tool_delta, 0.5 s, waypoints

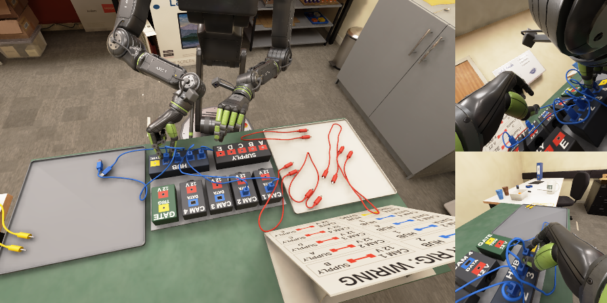R -166 544 354, 7 74 -66, -96 -13 -25, 6, tips 16 28 125, 16 53 125, 6 45 62, -10 43 56, -22 41 51. L 0 477 376, -25 60 -76, 26 80 54, 12, tips 15 -27 124, 15 -66 125, 6 -43 74, -10 -41 66, -21 -39 59. Base. Camera 625, 4 82 56, 100 -5 0

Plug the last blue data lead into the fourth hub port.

R497501502500499500494t500521493i503481491m500500500r500500499l501499501 L500500501500500500501t500500500i500500500m500500500r500500499l501501499 B500500500
